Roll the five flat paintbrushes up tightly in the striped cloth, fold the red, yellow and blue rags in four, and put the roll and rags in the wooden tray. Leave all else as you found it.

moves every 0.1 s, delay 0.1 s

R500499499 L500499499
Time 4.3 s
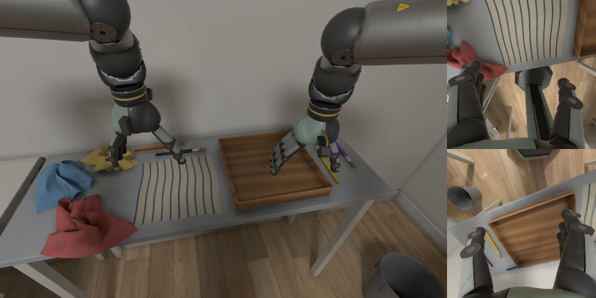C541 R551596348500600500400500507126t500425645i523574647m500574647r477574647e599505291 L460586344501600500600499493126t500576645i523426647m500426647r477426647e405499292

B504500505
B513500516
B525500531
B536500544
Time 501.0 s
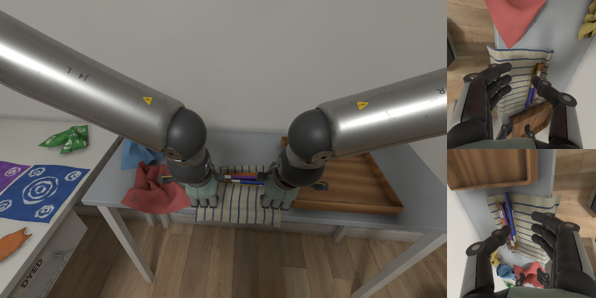C541 R534617348500589545491545411034t500473645i523525646m500525647r477525646e595512298 L493617349507589544504455589034t500527645i523475646m500475647r477475647e428509311

R505500537485500500500 L505500535486501503500e514511509
R504500537486500500500 L504500534486500503500e522512511
R504500538486500500500 L503500535486500503500e528513511
R505501537486500500500 L504500535487501503500e534520513
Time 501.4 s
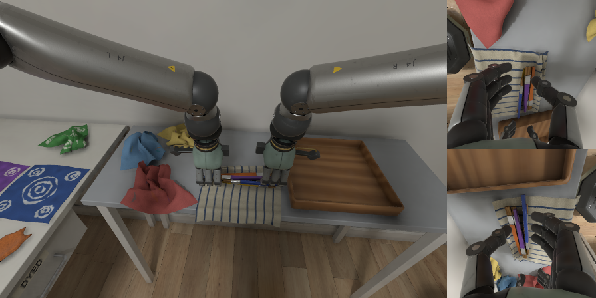C541 R536618364500597524491524403034t500473645i523525646m500525647r477525646e590516303 L494618364504597523506477597034t500527645i523475647m500475647r477475647e434513314

R504500534487500500500 L504500532488501502500e536525513
R503499529489500500500e456525519 L504500526490500502500e537526511
R502499520493500499500e464525515 L503499518493500502500e533521507
R501499511496500500500e474520510 L502499510496500501500
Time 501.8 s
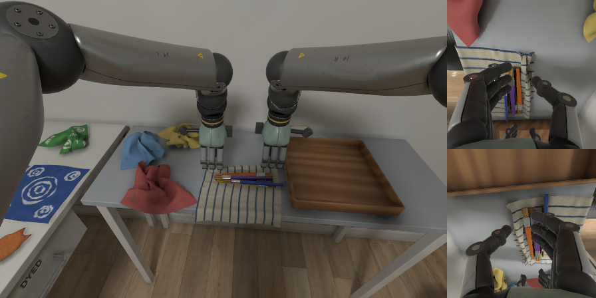C541 R538618378500600504492504400034t500473645i523525646m500525647r477525646e573524310 L496619377501600504508496600034t500527645i523475647m500475647r477475647e448522319

Re484510505 L501498504
R500499500
R500499499
hold
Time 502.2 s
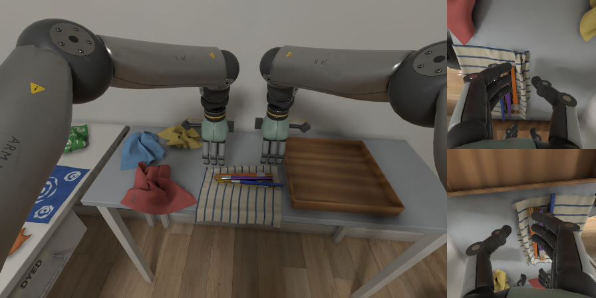C541 R538618382500600500492500400034t500473645i523525646m500525647r477525646e567528312 L496619380500600500508500600034t500527645i523475646m500475647r477475647e453525320

hold
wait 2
R501499499
hold
R500499498
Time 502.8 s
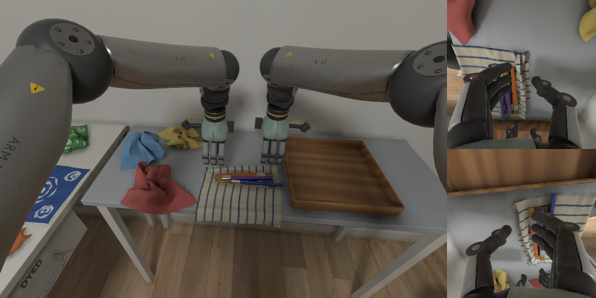C541 R538618382500600501492501400034t500473645i523525646m500525647r477525646e567528312 L496619380500600500508500600034t500527645i523475647m500475647r477475647e453525320

hold
hold
L500501500501499500500t500503500i500497500m500497500r500497500
L500502502502498500500
L501505505503497499500
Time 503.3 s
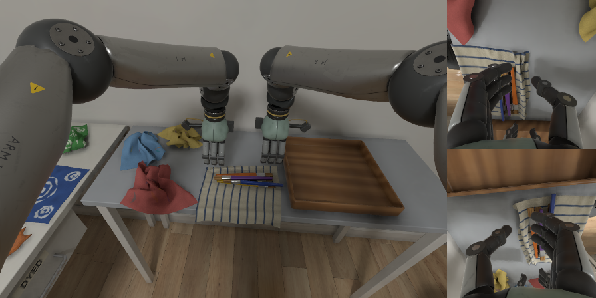C541 R538618382500600501492501400034t500473645i523525646m500525647r477525646e567528312 L496619381500600501507499600035t500527645i523475647m500475647r477474647e453525320

L501507509505496499500
L501510512507495499500
L502511513509495498500
L503510511508495498500
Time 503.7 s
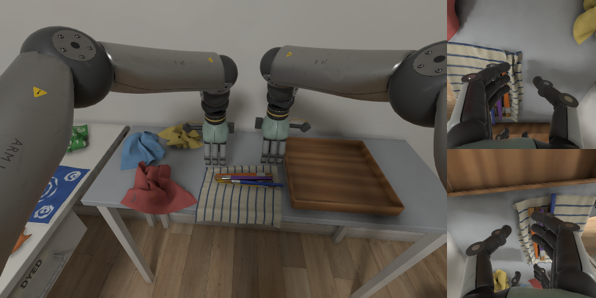C541 R538618382500600501492501400034t500473645i523525646m500525647r477525646e567528312 L496622385500600508501492600039t500529645i523472647m500472647r477472647e452527321

L502507509507495499500
L501505507505497499500
L501504504503498500500
hold
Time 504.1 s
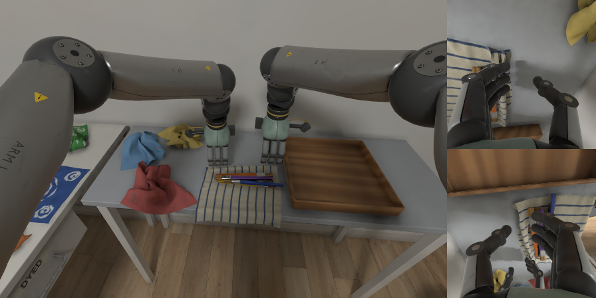C541 R538618382500600501492501400034t500473645i523525646m500525647r477525646e567528312 L497626390501598517494483598039t500529645i523472647m500472647r477472647e451530322

hold
hold
hold
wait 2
L499501499
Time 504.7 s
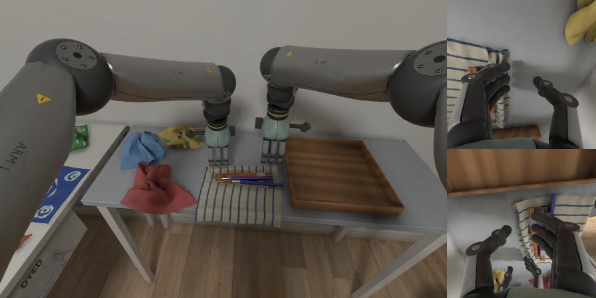C541 R538618382500600501492501400034t500473645i523525646m500525647r477525646e567528312 L498627390501598519494481598039t500529645i523472647m500472647r477472647e451531322

L499502499
L500504499500500499500
L500504499
L500505499
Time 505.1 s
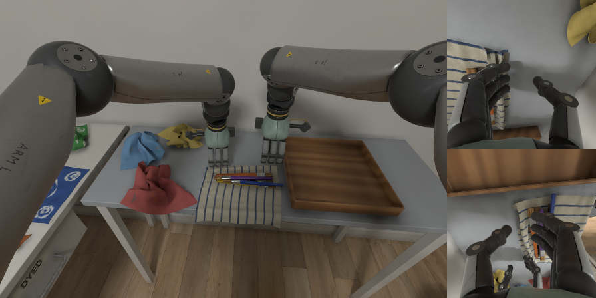C541 R538618382500600501492501400034t500473645i523525646m500525647r477525646e567528312 L498628390502598519493482598039t500529645i523472647m500472647r477472647e451531322

L500505499501500500500
L500505499
L500503499
L500501499
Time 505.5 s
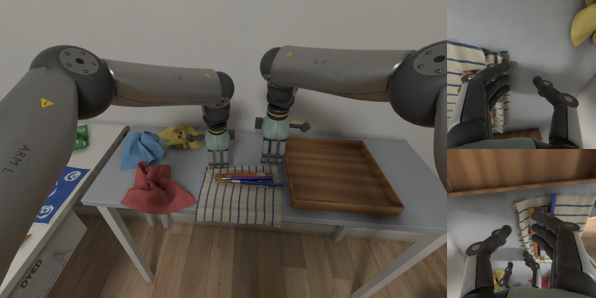C541 R538618382500600501492501400034t500473645i523525646m500525647r477525646e567528312 L498631391502598519493481598039t500529645i523472647m500472647r477472647e450533322

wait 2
L500499499
L500500500
L500501502
L500501504501501500500
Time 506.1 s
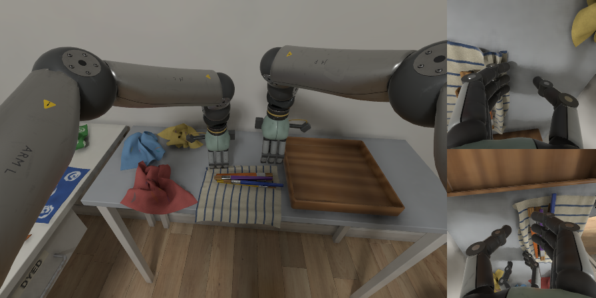C541 R538618382500600501492501400034t500473645i523525646m500525647r477525646e567528312 L498631391502598519493481598039t500529645i523472647m500472647r477472647e451533323

L500501505
L500500506501501500500
L500500507502501500500
L500501508502501500500
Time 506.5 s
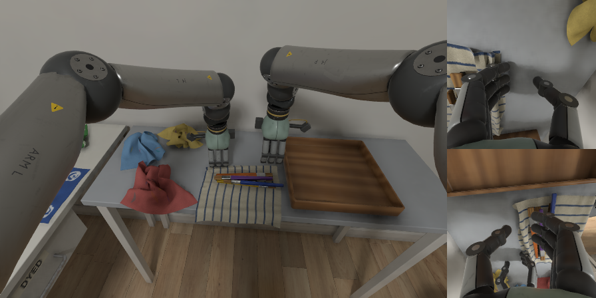C541 R538618382500600501492501400034t500473645i523525646m500525647r477525646e567528312 L498632394502598520495480598039t500529645i523473646m500472647r477472647e452535323

L500501508i500499500
L500500507502501500500
L500499507
L500499506502501500500i500499501
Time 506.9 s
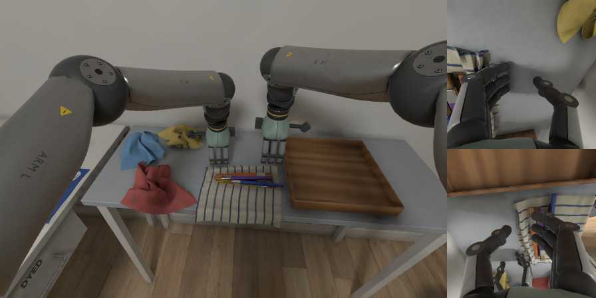C541 R538618382500600501492501400034t500473645i523525646m500525647r477525646e567528312 L498632398502597523496477597039t500529645i523472646m500472647r477472647e454536323

L500499504
L500499503
L500500502
hold
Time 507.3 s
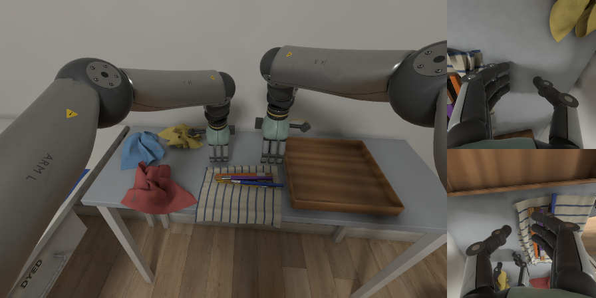C541 R538618382500600501492501400034t500473645i523525646m500525647r477525646e567528312 L498632400502597524497476597039t500529645i523472647m500472647r477472647e456537323

hold
L499499498
L499497497
L499493494e496501501
L499490491500499499500e495501502
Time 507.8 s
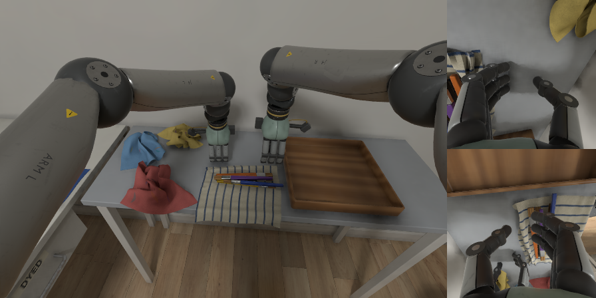C541 R538618382500600501492501400034t500473645i523525646m500525647r477525646e567528312 L498631400502597524497476597039t500529645i523472647m500472647r477472647e456537323

L499490488499499500500
L499492486498499500500
L499496484498499500500
L499499483498499500500
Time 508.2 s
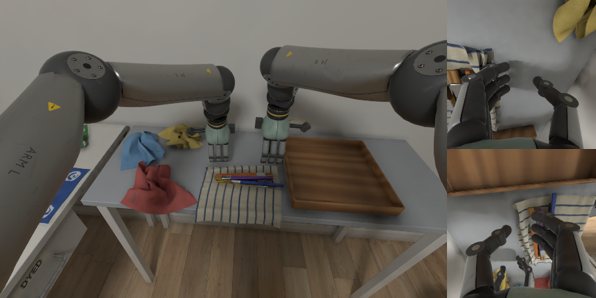C541 R538618382500600501492501400034t500473645i523525646m500525647r477525646e567528312 L498628396502597522496478597039t500529645i523472647m500472647r477472647e452534323

L499502487498499500500
L500505491498499500500
L500506494
L500504497
